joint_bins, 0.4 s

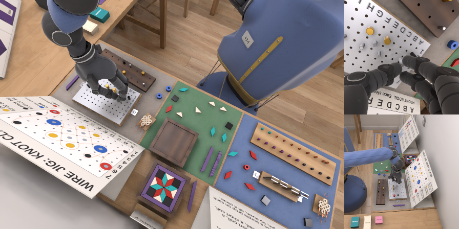R joints 132 25 -121 95 -63 48 11, 762 -59 73, -13 23 -97, -87 44 22, 0, tips 0 -11 176, 15 10 178, -15 7 177. Torso joints 324. Base. Camera 757 255 634, -22 -26 -94, -86 50 6

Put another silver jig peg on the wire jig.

124 125 126 124 130 126 126 0 128 128 128 128 128 128 128 128 128 128 128 128 128
